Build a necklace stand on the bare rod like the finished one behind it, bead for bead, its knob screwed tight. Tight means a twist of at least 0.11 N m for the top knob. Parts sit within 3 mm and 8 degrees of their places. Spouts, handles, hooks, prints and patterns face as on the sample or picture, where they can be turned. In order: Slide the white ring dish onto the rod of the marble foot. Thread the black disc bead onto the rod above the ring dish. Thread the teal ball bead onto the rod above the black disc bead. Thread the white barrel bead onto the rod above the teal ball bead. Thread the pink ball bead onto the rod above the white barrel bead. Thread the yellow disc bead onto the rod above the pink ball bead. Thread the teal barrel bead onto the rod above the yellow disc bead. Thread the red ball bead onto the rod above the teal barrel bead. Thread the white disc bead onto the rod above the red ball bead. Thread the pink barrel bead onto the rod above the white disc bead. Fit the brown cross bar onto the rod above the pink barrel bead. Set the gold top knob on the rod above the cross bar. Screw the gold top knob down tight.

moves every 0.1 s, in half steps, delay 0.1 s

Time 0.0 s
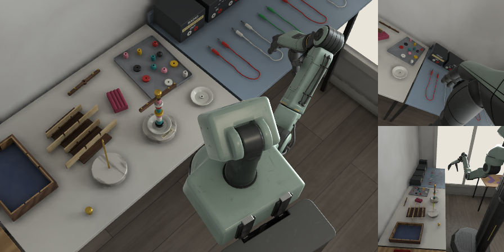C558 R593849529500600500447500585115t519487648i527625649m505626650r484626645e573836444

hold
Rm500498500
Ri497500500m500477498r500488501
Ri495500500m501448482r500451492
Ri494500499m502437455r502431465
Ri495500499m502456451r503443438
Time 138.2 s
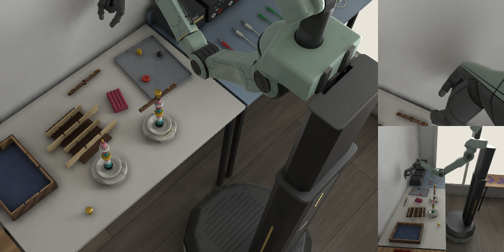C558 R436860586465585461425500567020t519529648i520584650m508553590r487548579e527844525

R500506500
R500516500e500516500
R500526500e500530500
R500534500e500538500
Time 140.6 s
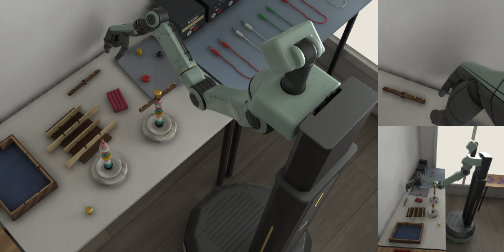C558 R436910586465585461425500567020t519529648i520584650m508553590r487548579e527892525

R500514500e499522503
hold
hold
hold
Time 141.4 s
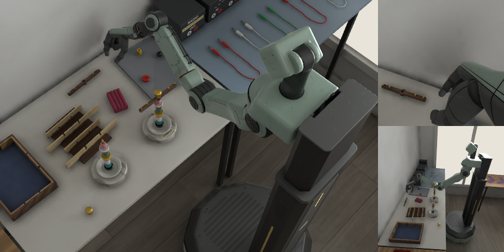C558 R435913585465585461426500567020t519529648i520584650m508553590r487548579e527897525

R445510454500506500500
R437512440500506500500
R438514438498506501500
R433508457501498502500
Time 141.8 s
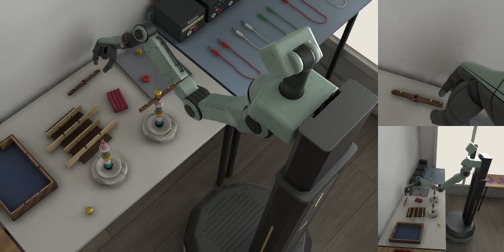C558 R423916574463585462428501570020t519529648i520584650m508553590r487548579e522899519

R435504480501492502500
R452514490500492500500
R474526490
R491518493
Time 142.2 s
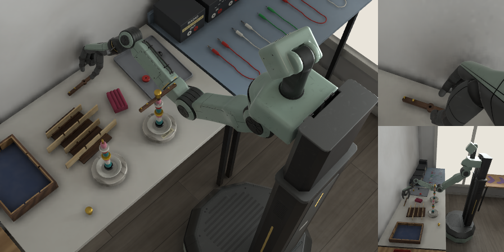C558 R411919569465585460425501567020t519529648i520584650m508553590r487548579e516896517

hold
R501500502
hold
R499502498
R495514493
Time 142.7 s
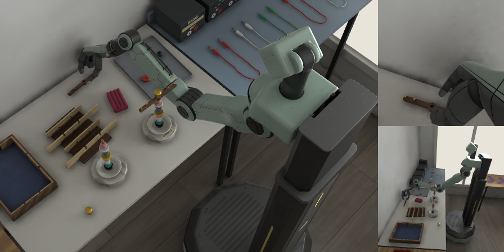C558 R410920568464585460426500567020t519529648i520584650m508553590r487548579e515896516

R490526487502500499500
R489530485
R490524487
R492514492
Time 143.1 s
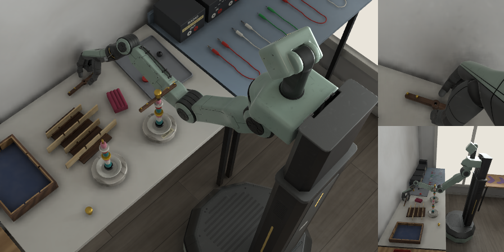C558 R408925566465585461426500567020t519529648i520584650m508553590r487548579e515897514

hold
hold
Ri500498500
Rt500503501i501495500
hold
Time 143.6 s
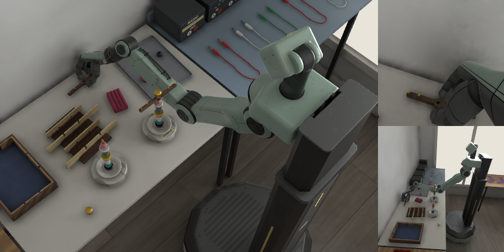C558 R407926565465585461426500567020t520529648i520583650m508553590r487548579e515897513

Rt499504500i500495500
Rt499506500i500495500
Ri500495500
Rt499506500i500495500
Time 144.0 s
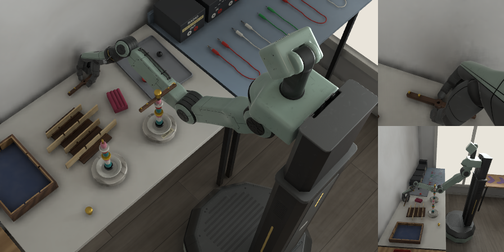C558 R407926565465585461426500567014t520532649i521577650m508553590r487548579e515897513

Rt499507499i501495500
Rt499507499i501494500
Rt498504499i500498499
R501504502t499507498i501495498m500500498r500500499
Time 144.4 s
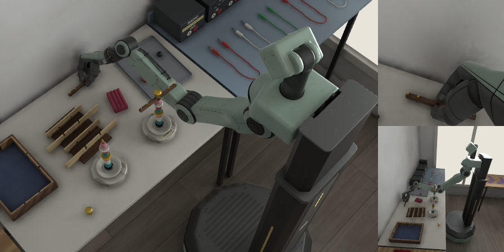C558 R407926565465585461426500567007t521536649i521572651m508553590r487548579e515897513

Rt499510497i501492497m500499496r500500496
R501502502
R503488501m500500496r500500496
R508472503m500500496r500500497
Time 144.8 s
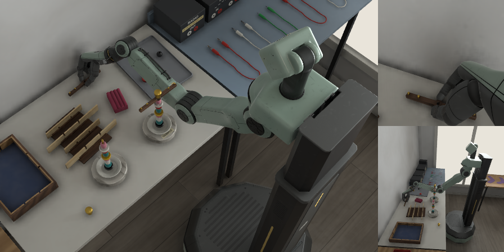C558 R407926565465585461426500567005t521538649i521572650m508552586r487548576e515897513

R524464509t501506499i501494499m500500496r500500497
R542466517t502504499i501496499m500500496r500501497
R557476532m500501498
R566486547498496501500t501505499i500495498
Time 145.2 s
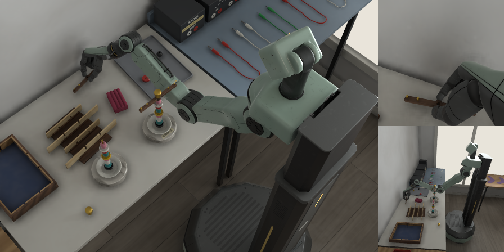C558 R413920567464585461426500567006t520537649i521572651m508552581r487549572e517898515

R568492556t501506498i501494498r500501500
R567494558t501506499i501495499
R562494552499502498500t501505499i501496499r500500501
R555492541i500496499m500500501
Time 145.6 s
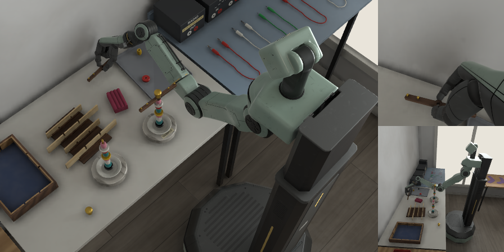C558 R427917579465585460425499566006t520537649i522572650m508553581r487550571e524898521

R538484527
R520478515r500500501
R507484506
hold
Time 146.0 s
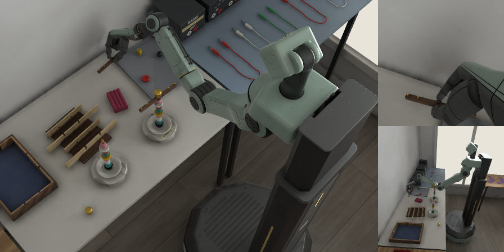C558 R436914586465585460425500566006t520537649i521572650m508553581r487550572e527897525

hold
hold
R501494502500502500500
R501486502e502488499
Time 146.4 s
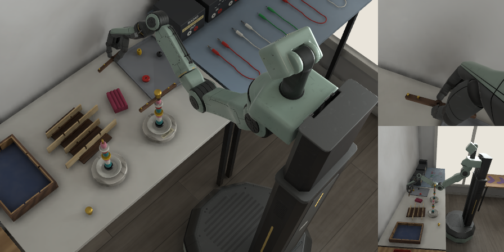C558 R436914586465585460425500566006t520537649i521572650m508553581r487550573e527897525

R499476498e501476497
R499468498e499466498
R500462500e500462500
R500454500e499458503
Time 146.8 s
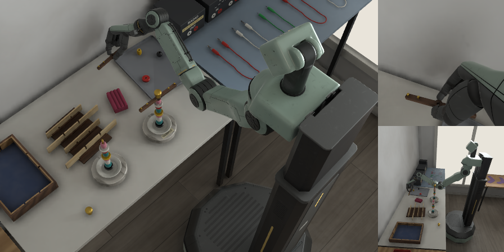C558 R436907586465585460426500567006t520537649i521572650m508553581r487550573e527890525

R500450500e499458503
R500456500e499460503
R500462500e500462500
R500462500e500462500
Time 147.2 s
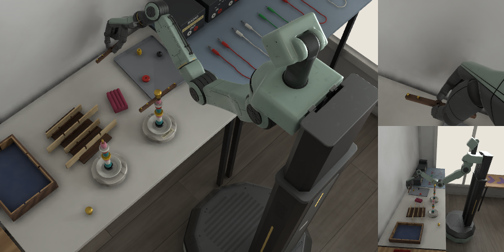C558 R436898586465585461426500567006t520537649i521572650m508553581r487550573e527883525

R500464500e500462500
R500462500e500462500
R500462500e500462500
R500462500e500462500
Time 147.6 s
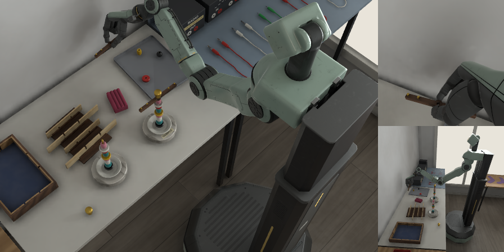C558 R436890586465585460426500567006t520537649i521572650m508553581r487550573e527874525

R500464500e502462499
R500460500e502460499
R500458500e500460500
R500460500e500462500
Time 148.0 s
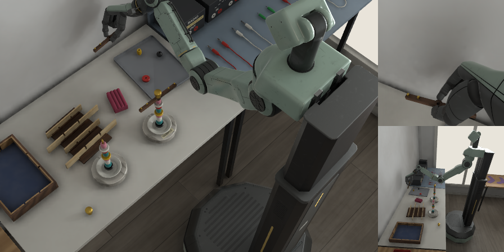C558 R436880586465585461426500567006t520537649i521572650m508553581r487550573e527863525

R500464500e502464499
R500466500e502464499
R500462500e502462499
R500460500e500462500
